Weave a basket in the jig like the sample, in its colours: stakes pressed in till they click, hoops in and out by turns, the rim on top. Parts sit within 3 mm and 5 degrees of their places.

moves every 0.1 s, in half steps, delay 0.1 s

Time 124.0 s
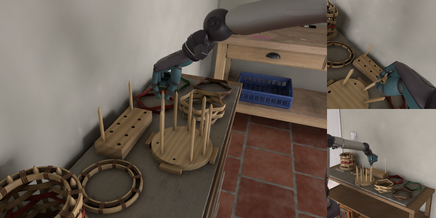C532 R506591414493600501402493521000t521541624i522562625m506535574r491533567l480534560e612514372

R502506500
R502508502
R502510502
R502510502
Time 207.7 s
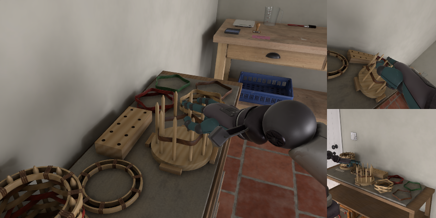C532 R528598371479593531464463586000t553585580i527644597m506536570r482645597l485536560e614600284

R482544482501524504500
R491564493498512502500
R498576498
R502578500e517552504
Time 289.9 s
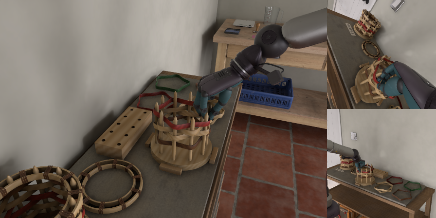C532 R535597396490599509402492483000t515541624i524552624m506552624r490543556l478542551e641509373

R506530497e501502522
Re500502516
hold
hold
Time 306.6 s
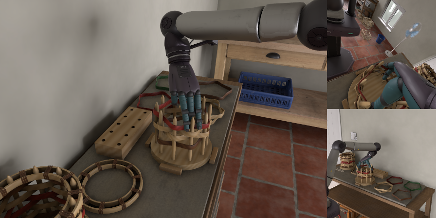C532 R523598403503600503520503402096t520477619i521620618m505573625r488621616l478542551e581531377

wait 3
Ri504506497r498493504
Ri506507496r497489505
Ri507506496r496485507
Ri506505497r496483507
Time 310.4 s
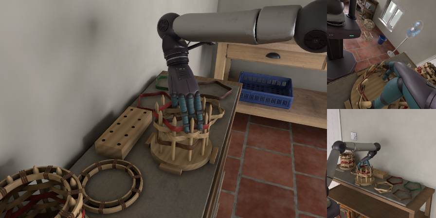C532 R524599403509599506521504402096t520482621i520621616m505573625r484623615l478542551e580532377

Ri507495503
Ri506493504
R500522500i503493504
Ri499493504
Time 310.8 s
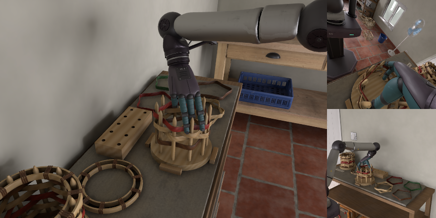C532 R524599403508599508520506402096t520483622i526622616m505573625r485623615l478542551e581532376

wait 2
R500524502
R500528502
R500532502
R500534502
hold
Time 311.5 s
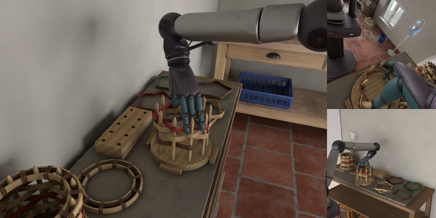C532 R524599403507599508520506402096t520483621i525622616m505573625r484623614l478542551e581532376

R498532502510500497500
hold
hold
hold
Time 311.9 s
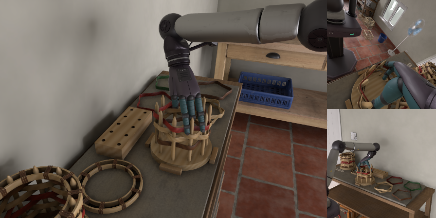C532 R524600403507599508520506402096t520483621i526622616m505573625r485623614l478542551e581532376

R500514502506500497500
R502502502502500500500
R502498502502500500500
R502500500502500500500
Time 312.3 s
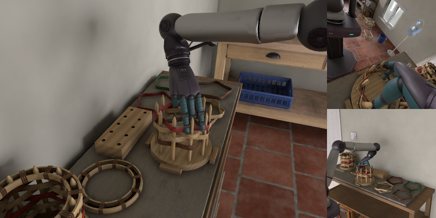C532 R524599403507600507520505402096t520483621i525621617m505573625r484622615l478542551e581532376

Ri496498501
Rt496514503i494501499
Rt500503501i493503498r498489504
R501508506t501500500i499502498r497488504
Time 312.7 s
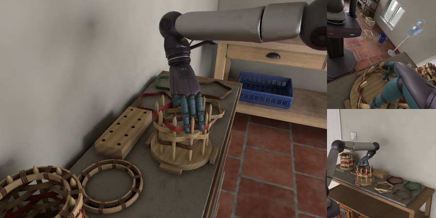C532 R524598402507599508521506403088t516493625i519620617m505573625r484617618l478542551e582531376

Rt497489496i504509494r498515491
Rt496480492i505507496r498516491
Rt496476489r498516490
Rt498481489i502505496r499508494
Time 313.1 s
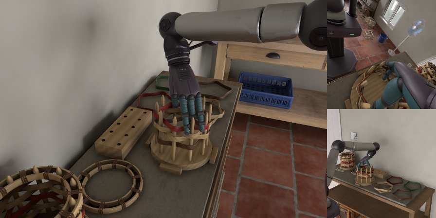C532 R524599403507599508521507402096t513480620i523626614m505573625r482631610l478542551e582531376

Rt499487492r500501500
R504498499t498494496r501497502
Rt499502501r502496503
Rt499503502r502498501
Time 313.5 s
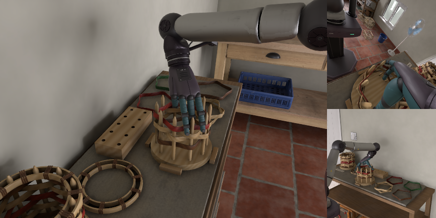C532 R524599403507599508520506402096t511469613i524629611m505573625r482632609l478542551e581531376

Rt499503502
Rr501500500
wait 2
R500482500
R498464500
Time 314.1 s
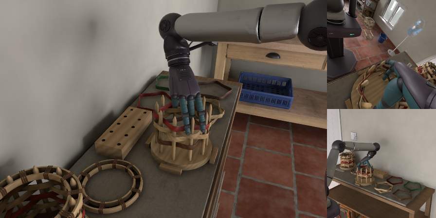C532 R524599403507599508520506402096t510474617i524629611m505573625r484631610l478542551e581531376

R500434500e504496499
R500418500500502500500
R502430498498514500500
R502460498496528503500
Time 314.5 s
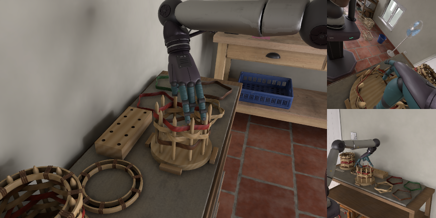C532 R523589403507599508520506402096t510474617i524629611m505573625r484631610l478542551e582530376

R502484498496540503500
R502494498496544503500
R501496496496546503500
R501498496494544503500
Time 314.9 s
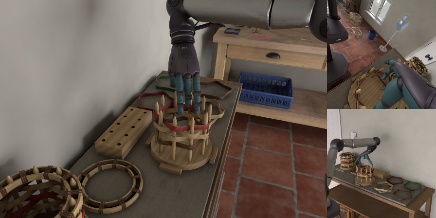C532 R523585402507600504497504400096t510474617i524629611m505573625r484631610l478542551e586527376

R501498496494544503500
R501500496494544503500e528480482
R501500494497546504500
R501498494497546504500
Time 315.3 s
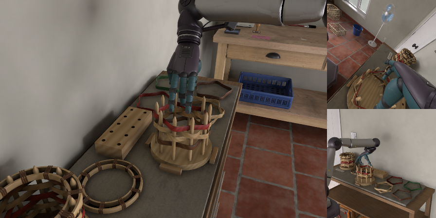C532 R523585401506600499471501404096t510474617i524629611m505573625r484631610l478542551e591524375

R503498496497546504500
R503498496494546503500
R503500496496546503500
R501500494496544503500
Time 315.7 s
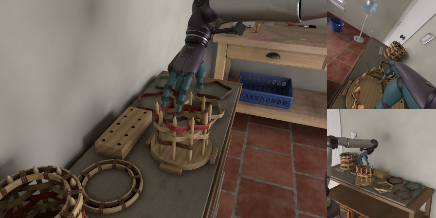C532 R523585399503600495443498418096t510474617i524629611m505573625r484631610l478542551e599519371

R501498494496544503500
R501498496497544504500
R501500496497546504500
R503502496497544504500e542484478
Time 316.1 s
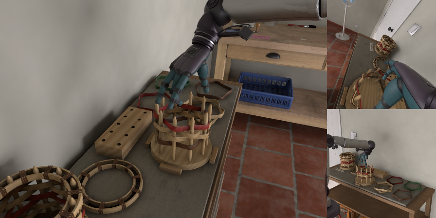C532 R522585398500600492425495434096t510474616i524629611m505573625r484631610l478542551e604516368

R503506496496540503500
R501514496496532503500
R501532496
R502548500
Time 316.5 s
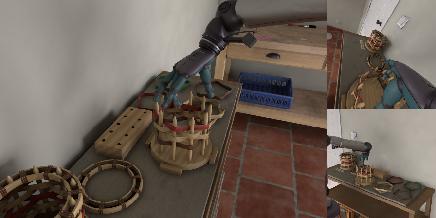C532 R522587397497599490412493452096t510474616i524629611m505573625r484631610l478542551e611514365

R502558500500502500500
R502554502
R504536499
hold
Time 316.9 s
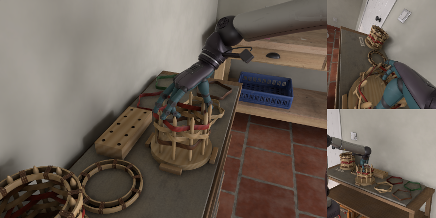C532 R522597397497599490411493454096t510474616i524629611m505573625r484631610l478542551e608515365

hold
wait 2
R502502502
R502504502
R502508502
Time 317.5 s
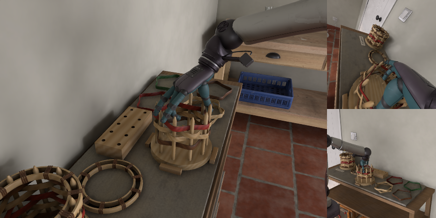C532 R522598397497599490412493454096t510474616i524629611m505573625r484631610l478542551e608515365

R502510502
R502510500
R502510500
hold
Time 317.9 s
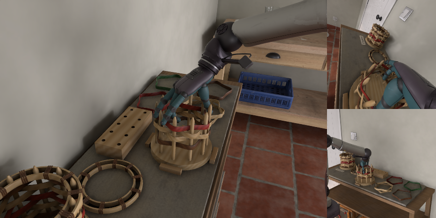C532 R522599397497599490412493454096t510474616i524629611m505573625r484631610l478542551e607515366

R502504502
hold
hold
hold
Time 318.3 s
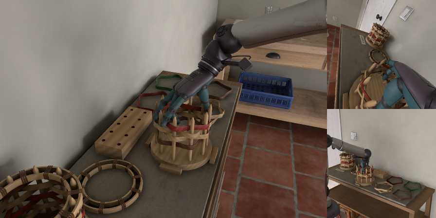C532 R522601397497599490412493454096t510473616i524629611m505573625r484631610l478542551e607515366

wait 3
Rt501508504i499493505r502490506
Rt501511505
Rt501512505i499493505r502487507
Rt500518506i498494504r502484508
Rt500518506i498493504r501483508
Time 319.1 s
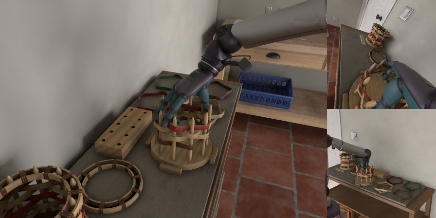C532 R522600397497599490412492454096t512478619i524625614m505573625r486627612l478542551e607515366

Ri498493504
Ri498493504r501483508
Rt497517505
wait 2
R504506501502502498500
R502508502505502493500
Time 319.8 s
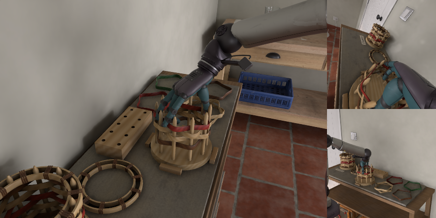C532 R522600397497599490412492454096t515480620i522623615m505573625r485625614l478542551e607515366

R502510502507502489500
R502512502506502487500
R503514504505502489500
R503512504
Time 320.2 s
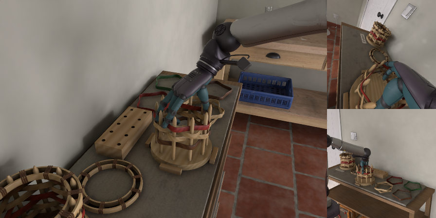C532 R522600397500600493411497454096t516481620i522623615m505573625r486625614l478542551e606515365

hold
R503512504501500494500
hold
hold
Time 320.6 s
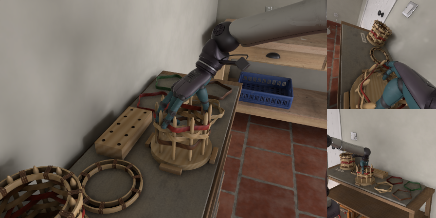C532 R522600397501600494411498454096t516481620i521623615m505573625r487624614l478542551e606515365

hold
R504514503503502492500
R502518502
R502520502505500489500
R502522502504500487500
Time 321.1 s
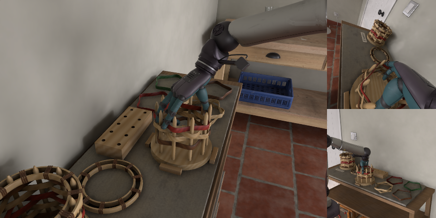C532 R522600397502600495411500454096t516481620i521623615m505573625r487624614l478542551e606515364

R502526502504500485500r498493504
R504528501504500485500r498490506
R504528501504500485500r497490507
Rr497489507
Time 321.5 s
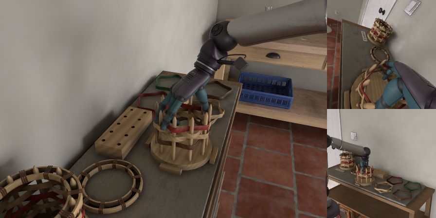C532 R522601397504600496411502454096t516481620i521625614m505573625r486626613l478542551e605516364

hold
hold
hold
R503524504503504490500
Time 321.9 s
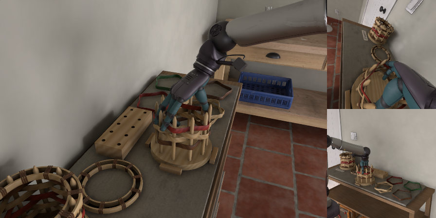C532 R522601397506600497411504454096t515481620i521626613m505573625r484628613l478542551e605516364

R503522506501506492500
R503522508501508492500
R503520508501510492500
R501520508
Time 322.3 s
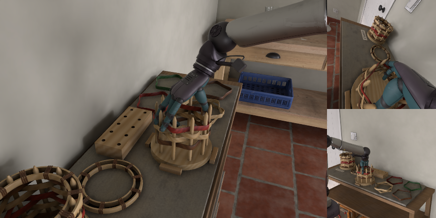C532 R521602397506600497410504456096t515480620i522626614m505573625r485628613l478542551e605516363

hold
R503520508
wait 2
R503522508
R503524508501504492500
R503526508501506492500
R503530510
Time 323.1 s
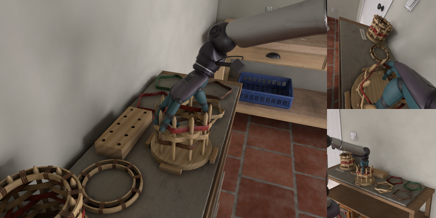C532 R521602397507600497410505457096t515480620i523626613m505573625r486628613l478542551e604516363

R503532510503506492500
R503534510503506490500
R503536510
R503538510e475514491
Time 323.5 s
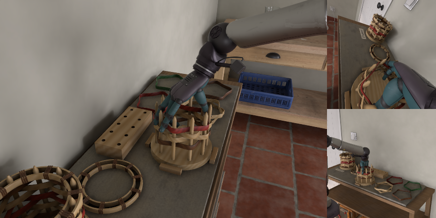C532 R521602397507600497409505458096t515480620i523627613m505573625r487628612l478542551e604516363

hold
hold
hold
hold
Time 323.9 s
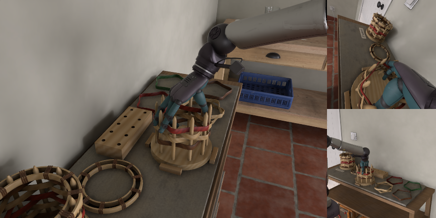C532 R521603397507600498409506459096t515479620i523627613m505573625r487629612l478542551e604517362

hold
R505536509501504490500
R505538509
R505542507502506488500
R505544507
R505546507502504488500
R505546509500504488500
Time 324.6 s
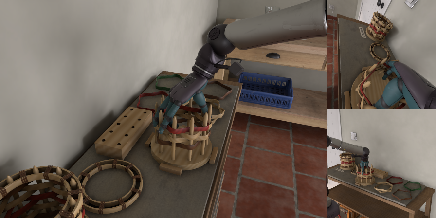C532 R521603397508600499409507459096t515478619i523628612m505573625r487629611l478542551e603517362

R507548509500504486500
R507550509
R507548509500504488500
hold
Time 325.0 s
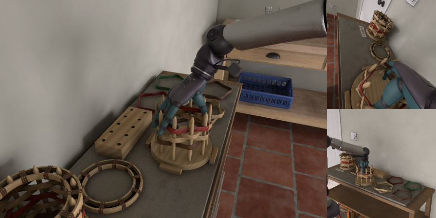C532 R521604397510600499409508459096t516477619i523628612m505573625r487630611l478542551e602517362

hold
hold
hold
hold
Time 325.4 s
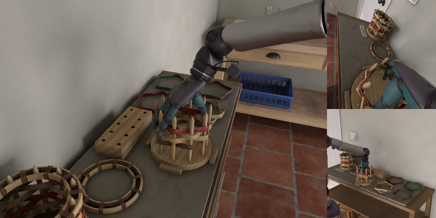C532 R521605397510599499409509459096t516476618i523629612m505573625r486630611l478542551e602518362

R507528507501504492500m499501501
R505518505499502494500
R504506503500502498500m499501501
R502498502500500500500
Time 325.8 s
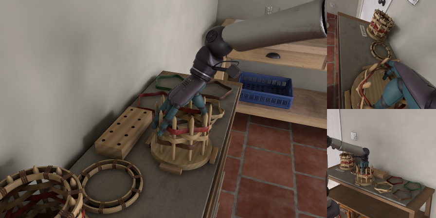C532 R521605397510599500409509459096t516476618i522628612m504574626r486629612l478542551e602518362

R502498502
R503498504m501499499
hold
hold
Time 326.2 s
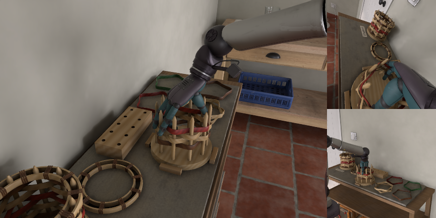C532 R520604396510600500410509458096t516476618i521626613m504574625r484627613l478542551e603517362

hold
Rt495496497i501508493m500494500r498511492
Rt495493496i502507494r498514488
Rt496494496i502508493r497514488
Rt501494496i501505495r499506494
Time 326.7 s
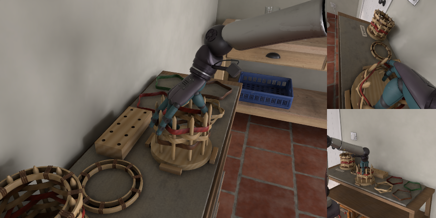C532 R521604397510599500409509459096t514475618i522632608m504568625r483638604l478542551e603517362

Rt503494496i500501499r501497503
R504500499t502497498i500499501r501493506
Rt505499500i500498502r501494506
Rt507499500
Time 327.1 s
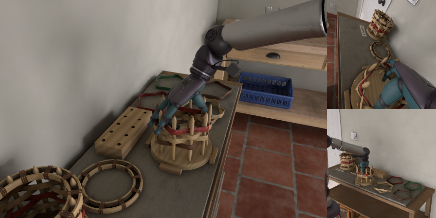C532 R521605397510599500409509459096t514469614i523634607m504568625r483637606l478542551e603517362

Rt507499500i500500501
Rr501498501
hold
Rr501498500
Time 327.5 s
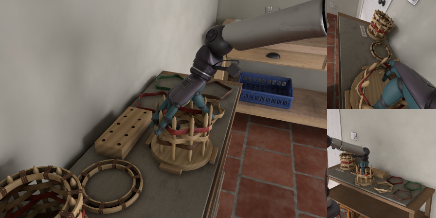C532 R521605397510599500409509459096t520469614i523634607m504568625r484634608l478542551e603517362

Rr500500499
Rr500501500
R502496502500500500500t504499499
R501490504500496500500t506499499
R501478506500494502500t507499498
R501462506501494504500t506499498
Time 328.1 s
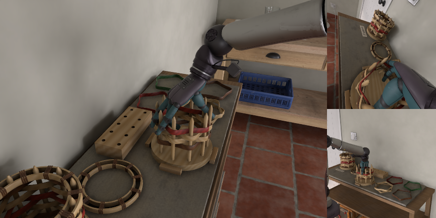C532 R521604397510599500410509458096t523469614i523634608m504568625r484634608l478542551e603517362

R503440504501496508500t505500498
R504416503500498512500t503500499r500500499
R504406501500500514500i501500500r500501499e546482500
R504410501500500512500
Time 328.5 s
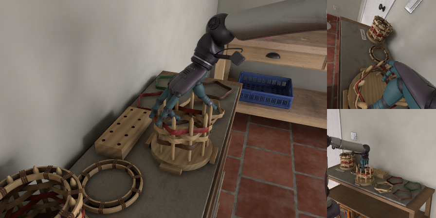C532 R520593398505600500411505455096t530468612i523634608m504568625r484634608l478542551e609514363

R504432499499500510500
R502460502i501500499
hold
Ri501502498
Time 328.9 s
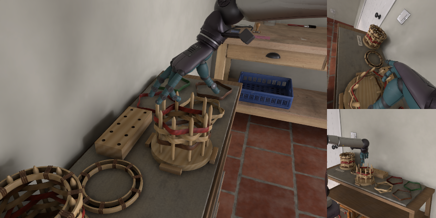C532 R520583398500600500410500456096t530468612i524633608m504568625r484635607l478542551e613513363

hold
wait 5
Rt490502503i500499500m500504500r501495504
Rt490503504
Rt490503503i500501499
